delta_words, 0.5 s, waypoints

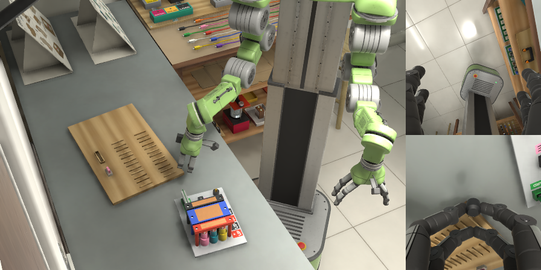R -74 1343 1241, -21 98 3, -13 1 -99, 12, tips 18 -14 145, 18 14 145, -18 5 142, -18 -5 143. L 467 1255 1017, 0 100 0, -100 0 0, 126, tips 18 74 147, 18 -74 147, -18 -74 147, -18 74 147. Base. Camera 1415, -1 70 72, 100 1 0

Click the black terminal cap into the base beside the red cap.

R right 83 down 6 near 75 tipnear 1 cw 4 close 12t500524487i500465480m500475484r500525484 L right 0 B500500500
